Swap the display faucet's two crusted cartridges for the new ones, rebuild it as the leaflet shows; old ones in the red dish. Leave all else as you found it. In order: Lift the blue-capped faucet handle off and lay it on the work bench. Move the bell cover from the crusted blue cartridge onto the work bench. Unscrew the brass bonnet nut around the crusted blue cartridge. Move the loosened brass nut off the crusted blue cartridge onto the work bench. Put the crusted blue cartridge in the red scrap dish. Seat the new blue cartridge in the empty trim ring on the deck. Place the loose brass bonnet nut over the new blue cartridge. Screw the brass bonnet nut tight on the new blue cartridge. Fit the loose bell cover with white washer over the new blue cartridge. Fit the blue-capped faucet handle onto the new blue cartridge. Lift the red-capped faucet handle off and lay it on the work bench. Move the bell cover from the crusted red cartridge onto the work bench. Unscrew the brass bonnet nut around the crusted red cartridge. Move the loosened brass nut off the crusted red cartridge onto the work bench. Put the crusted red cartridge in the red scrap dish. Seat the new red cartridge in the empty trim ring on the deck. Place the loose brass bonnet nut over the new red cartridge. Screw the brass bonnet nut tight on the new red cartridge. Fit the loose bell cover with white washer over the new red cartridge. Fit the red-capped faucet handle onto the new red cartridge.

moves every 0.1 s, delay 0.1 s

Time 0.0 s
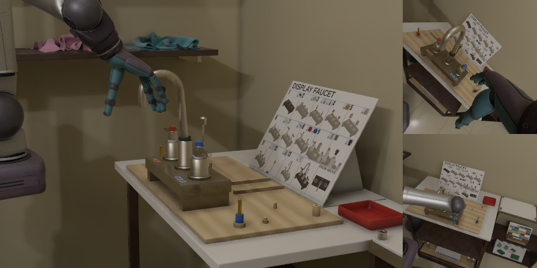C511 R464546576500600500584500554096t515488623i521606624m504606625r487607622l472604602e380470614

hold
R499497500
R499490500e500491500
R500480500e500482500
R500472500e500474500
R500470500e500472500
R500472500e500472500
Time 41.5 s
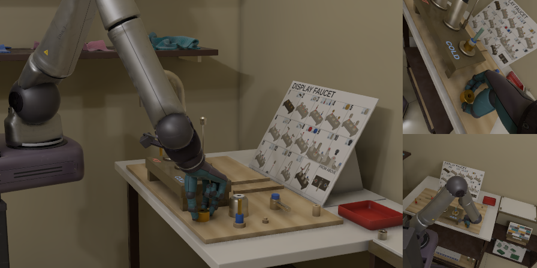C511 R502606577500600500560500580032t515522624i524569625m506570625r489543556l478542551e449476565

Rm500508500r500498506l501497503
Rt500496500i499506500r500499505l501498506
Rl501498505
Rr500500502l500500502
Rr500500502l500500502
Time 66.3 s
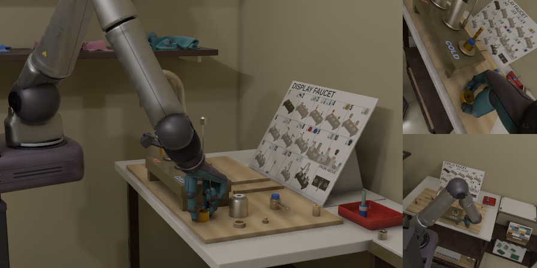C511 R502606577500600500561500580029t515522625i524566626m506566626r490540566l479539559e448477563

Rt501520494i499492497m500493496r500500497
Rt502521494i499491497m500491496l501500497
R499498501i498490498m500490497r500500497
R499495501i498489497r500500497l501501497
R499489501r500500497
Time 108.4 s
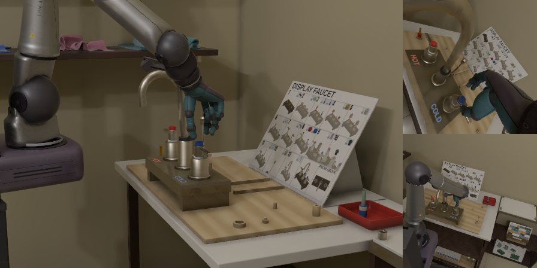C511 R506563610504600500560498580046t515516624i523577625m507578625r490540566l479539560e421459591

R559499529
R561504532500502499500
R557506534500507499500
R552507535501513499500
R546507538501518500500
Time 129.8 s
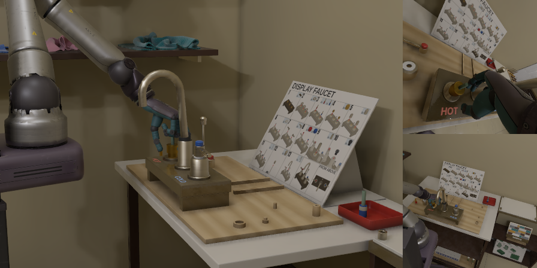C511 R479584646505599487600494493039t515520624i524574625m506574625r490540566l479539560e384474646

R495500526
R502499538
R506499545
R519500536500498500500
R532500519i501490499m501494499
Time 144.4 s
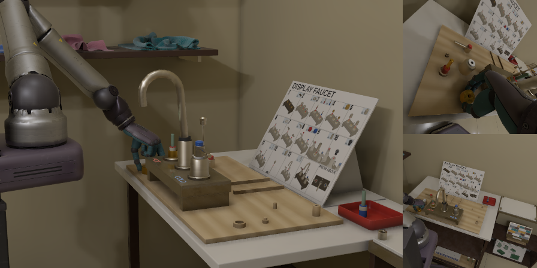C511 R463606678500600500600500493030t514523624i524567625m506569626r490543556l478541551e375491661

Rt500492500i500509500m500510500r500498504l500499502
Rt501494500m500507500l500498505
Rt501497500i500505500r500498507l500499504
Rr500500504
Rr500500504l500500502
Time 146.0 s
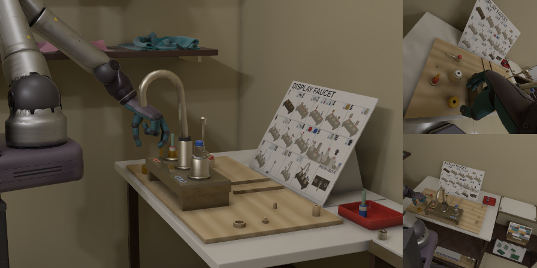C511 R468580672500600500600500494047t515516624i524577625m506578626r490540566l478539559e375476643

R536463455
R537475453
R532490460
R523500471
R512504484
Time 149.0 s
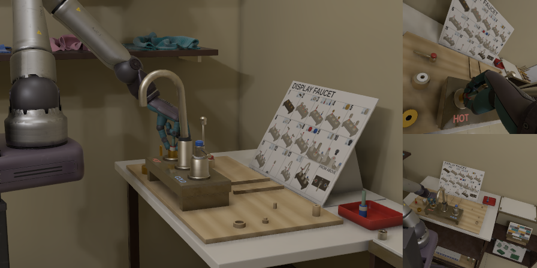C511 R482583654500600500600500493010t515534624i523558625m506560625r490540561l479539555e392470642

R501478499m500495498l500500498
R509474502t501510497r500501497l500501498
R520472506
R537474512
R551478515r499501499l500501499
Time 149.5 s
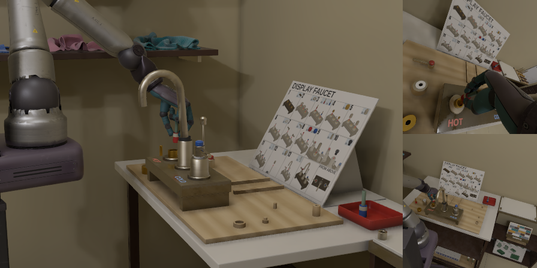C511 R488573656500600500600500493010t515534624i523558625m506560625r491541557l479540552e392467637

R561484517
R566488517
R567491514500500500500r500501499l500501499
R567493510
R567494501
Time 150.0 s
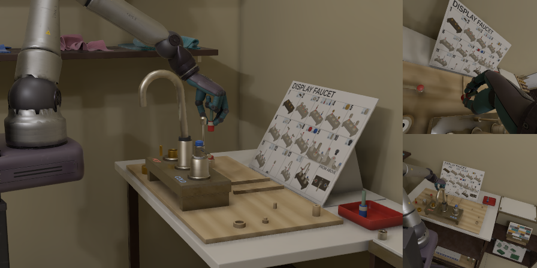C511 R517568663499600499600501493010t515534624i523558625m506560625r490542556l478542551e413470644

R566496490
R563497476501501500500
R558499465
R553500456
R549501450500501499500
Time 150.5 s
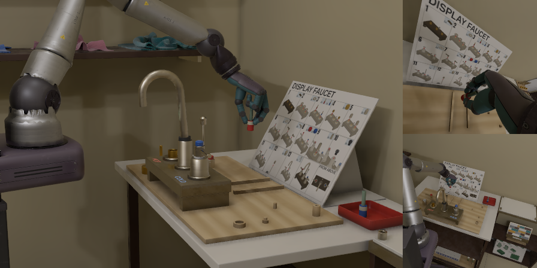C511 R540567654499600500600501492010t515534624i523558625m506560625r490542556l478542551e435475642

R546501447
R544502446
R543503445
R543503445
R543503445
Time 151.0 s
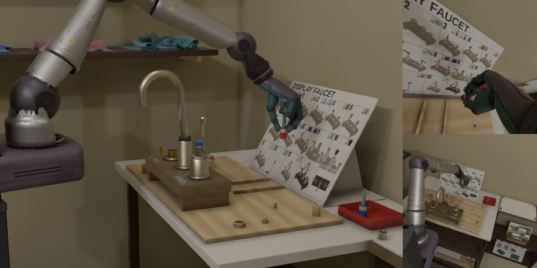C511 R559569632499600499600501492010t515534624i523558625m506560625r490542556l478542551e452478631

R543505445
R542506445501501499500
R542508445t500510497r500501500
R542510446
R542512447500501500500
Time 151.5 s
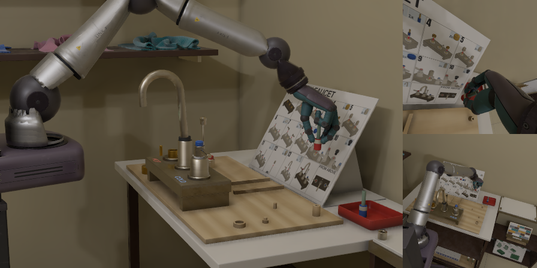C511 R577571609500600500600500491010t514534624i523558625m507560625r490543556l478542551e468486617

R541516447
R540520448
R538526450
R535532454
R530540461
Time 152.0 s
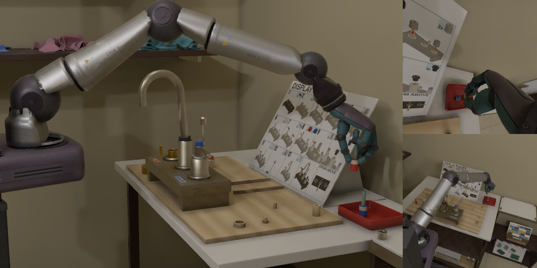C511 R594581588499600500600501491010t514534624i523558625m507560625r490543556l478542551e483504602

R523546469
R515542480
R507533489
R502519496
hold
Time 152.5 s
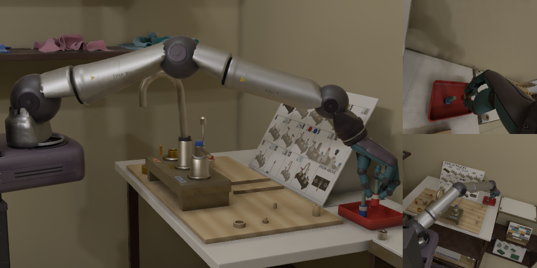C511 R601597579499600500600501491010t514534624i523558625m507560625r490543556l478542551e489521595

hold
hold
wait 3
R497498502
hold
hold
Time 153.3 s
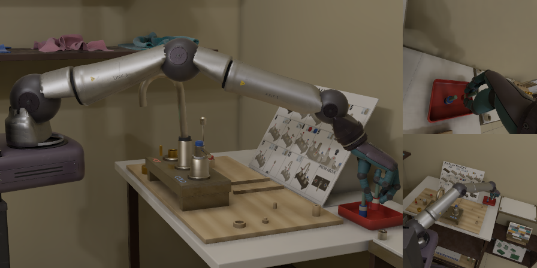C511 R601597579499600500600501490010t514534624i523558625m507560625r490543556l478542551e489521595

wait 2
R498499500
R498502501500500499500
R498504501500500498500
R498505501
R498506501499500498500
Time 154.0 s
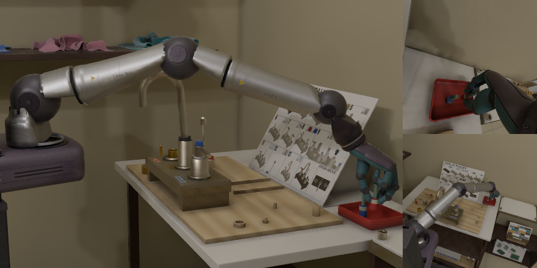C511 R600598580500600500600500490010t514534624i523558625m507560625r490543556l478542551e489520595

R498506501499500498500
R498506501
R498506501
R499505501
R499505501
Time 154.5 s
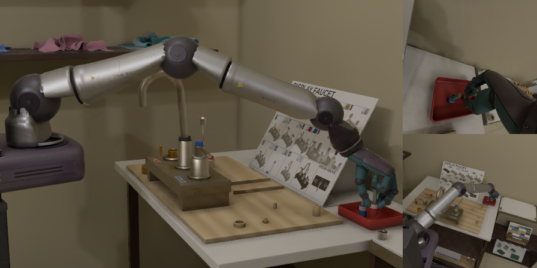C511 R600601580502600499600498490010t514534624i523558625m507560625r490543556l478542551e489520596

R499505501
R498505500e502506504
R498506500
R498505500
R499504500
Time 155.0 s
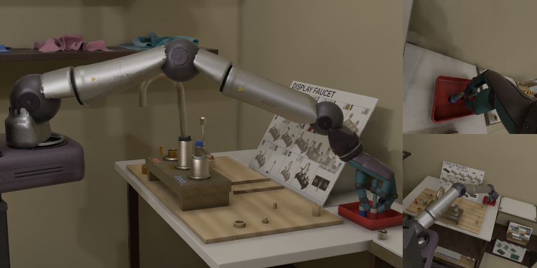C511 R600604580502600499600498490010t514534624i523558625m507560625r490543556l478542551e490522597

hold
hold
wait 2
R498500500
hold
hold
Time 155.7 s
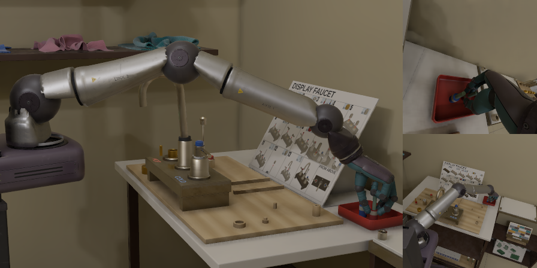C511 R600605580502600499600498490010t514534624i523558625m506560625r490543556l478542551e490523597

R499500500t502508498i500495499m499496499
Rt501504499i500498499m500498499
Rt500499500i500501500m500501500
Rt500497500i499503500m500503500
Rt500496500i500505500m500505500
Rt500487500i500515500m500513500r500499502l500499503
Rt500490500i500513500m500510500r500498506
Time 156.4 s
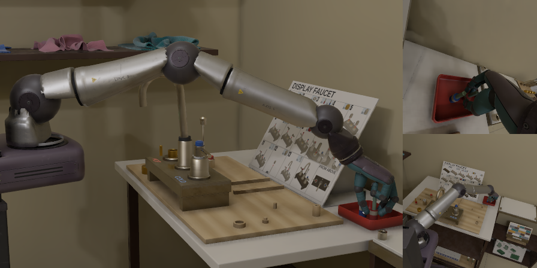C511 R600606580502600499600498490024t514527624i524565625m506567625r490543557l478542551e490523597

Rt501493500i500508500r500499505l501498506
Rl500499503
Rr500500502l500500503
Rr500500502l500500502
Rr500500502
Rr500500502
R498492500l500500501
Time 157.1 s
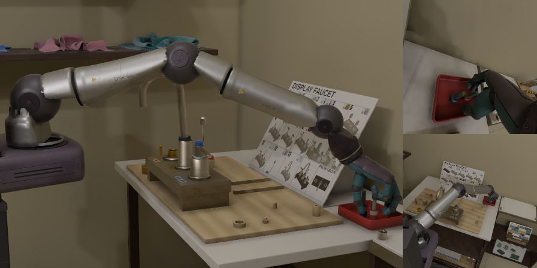C511 R600605580502600499600498490038t515520624i524573625m506573625r490541564l478540558e490523597

R498483500r500499501
R499470500r500499501
R498461501r500499501l501499501
R493460507
R486463516
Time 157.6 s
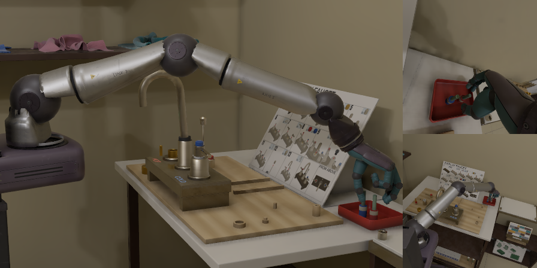C511 R600594580502600499600497490038t515520624i524573625m506573625r490540566l479539559e488516597

R475469528
R466473539
R459476546
R455480550
R454483551
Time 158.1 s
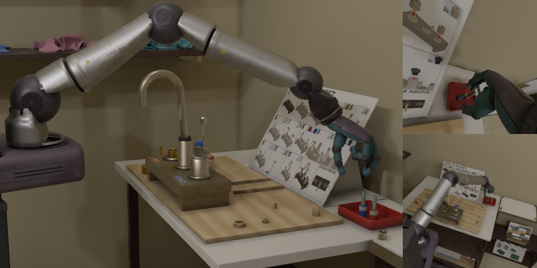C511 R587583596503600499599497490038t515520624i524573625m506573625r490540566l479539560e478497609

R453485550
R453487550
R453489549
R453490549500499501500
R452491549
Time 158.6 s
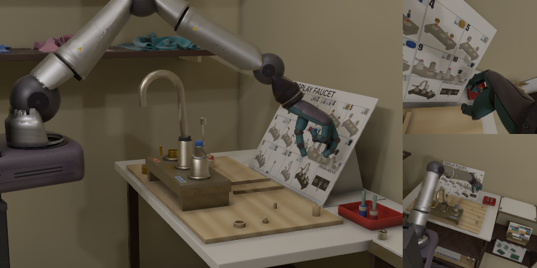C511 R568578617503600499600497491038t515520624i524573625m506573625r490540566l479539560e462483623

R451492548
R451493548
R451494547
R450495547
R450496547501500501500
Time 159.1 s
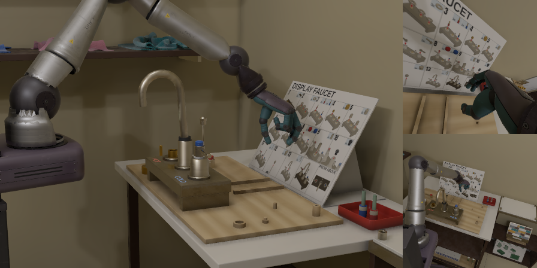C511 R548576637502600499600498491038t515520624i524573625m506573625r490540566l479539560e445477637

R449497546
R449499545500499501500
R448500544500499501500
R447501544e451503526
R447502543e449505525
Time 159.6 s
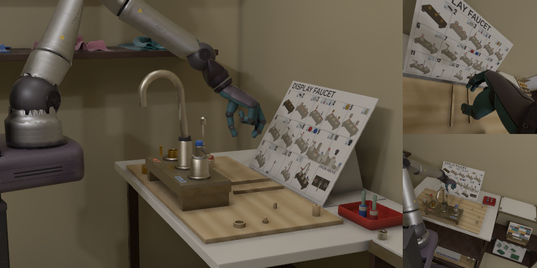C511 R525575659501600500600499492038t515520624i524573625m506573625r490540566l479539560e425475648

R446503542
R446504542
R446505541500499501500
R446506540
R446508540
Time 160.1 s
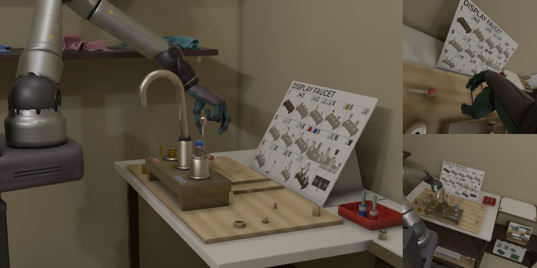C511 R505577675501600500600499492038t515520624i524573625m506573625r490540566l479539560e404479656

R445509539
R445511539
R446513538
R447516537
R449519534
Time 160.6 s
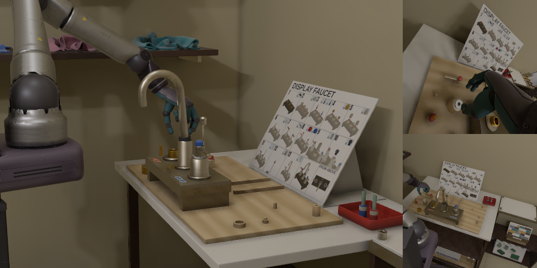C511 R482582692501600500600499493038t515520624i524573625m506573625r490540566l479539560e384486660

R459520526
R472520517
R486514508
R494508503
hold
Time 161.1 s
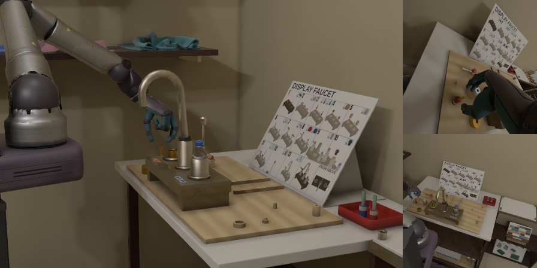C511 R471589700501600500600499493038t515520624i524573625m506573625r490540566l479539560e376493662

hold
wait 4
R501498498
hold
hold
hold
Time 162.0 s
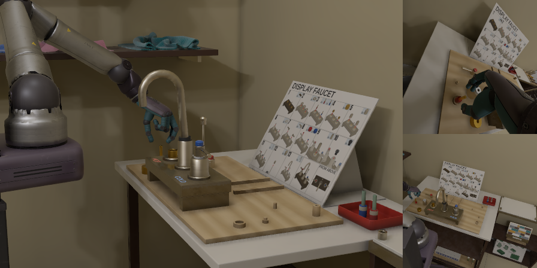C511 R471589700501600500600499493038t515520624i524573625m506573625r490540566l479539560e376492662

hold
R500508498t500504500i500495500m500495500
R501518497500500501500
R501528497t500504500i500495500m500495500
R501532498t500504500i500495500m500495500
R501529498i500495500m500495500
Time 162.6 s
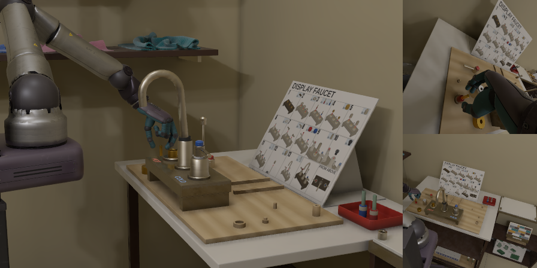C511 R471597699500600499600500493027t515525624i524567625m506567625r490540566l479539560e378496666

R500521499t500503500i500495500m500495500
R500511498t500504500i500495500m500495500
Ri500495500m500495500
Rt500504500i500494500m500495500
Rt500504500i500494500m500495500
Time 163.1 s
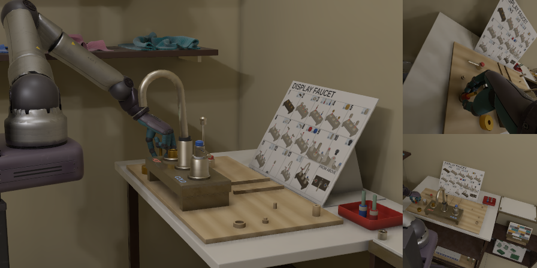C511 R471603699500600500600500493014t515530624i524559626m506559626r490540566l479539560e379499668

Rt500504500i500498500m500495500
Rt500502499i499498499m500498499
Rt500507498i499496498m500497498r500500498l500500498
Rt500508497i499495498r500500497
R500496499t500508498m500497498r500500497l501500497
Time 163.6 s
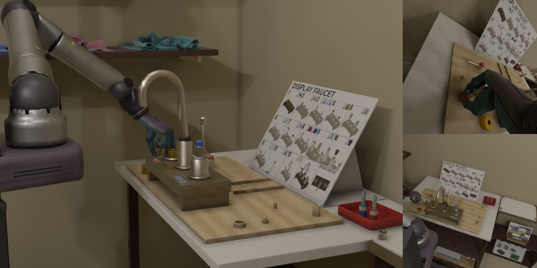C511 R471603699500600500600500493011t515531624i524557625m506557626r490540564l479539558e379499668

R500492499r500500497
R500488499r500500497l501501497
R500483498t501507498r500500497
R501474494
R503463487r500501497l500500498
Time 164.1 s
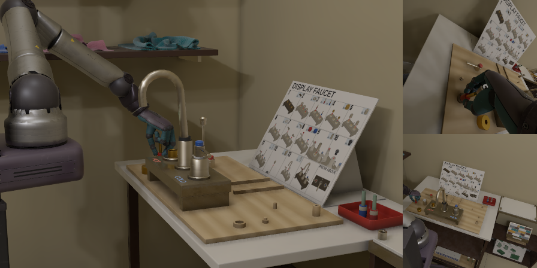C511 R472598699500600500600500493011t515531624i524557625m506557625r491540560l479540554e378496666

R506457473
R509455460
R512459449r499501499l500501499
R514465443
R515472439t501508498r499501499l500501499
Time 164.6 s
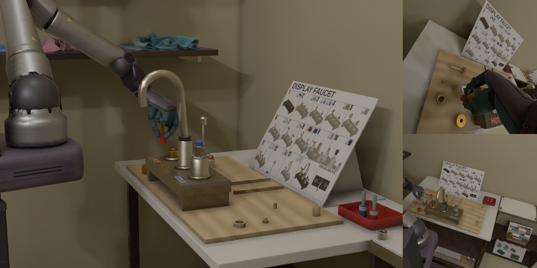C511 R475580683500600500600500493011t515531624i524557625m506557625r490541557l479541552e379481653

R515478436m499496498r500501499l500501499
R515485436t502510497i499495498
R515492438i499494498m500495498r500501499
R512500450t502511497
R508506465
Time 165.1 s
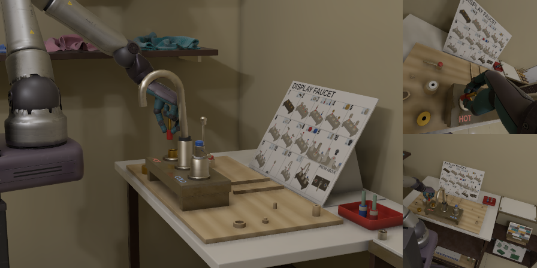C511 R481574658499600500600501493010t516532624i524557625m506557625r490542556l478542551e386470639

R504506482
R501504492
hold
hold
hold
hold
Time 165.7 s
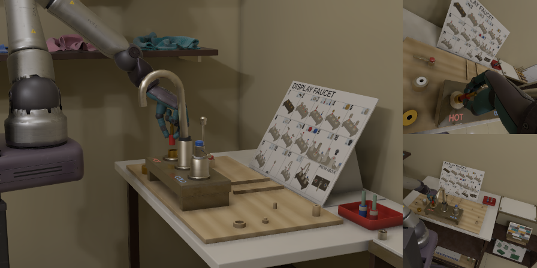C511 R482576654500600500600500493010t516532624i524557625m507557625r490543556l478542551e388469639

R501502499
R501504499
R501506499
R500507498
R500507499
R500507498
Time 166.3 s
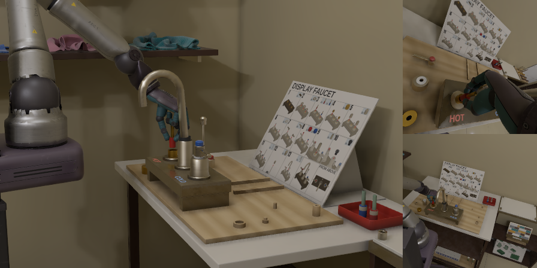C511 R483579654500600500600500493010t516532624i524557625m507557625r490543556l478542551e389470640

R500506499
R500506499
R500506499
R500506498
R499506498
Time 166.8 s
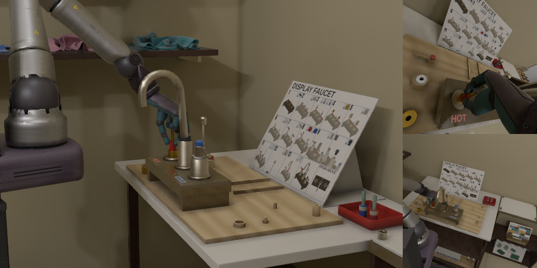C511 R483582654500600500600500493010t516532624i524557625m507557625r490543556l478542551e390470643

R500506499
R500506499
R500506499
hold
hold
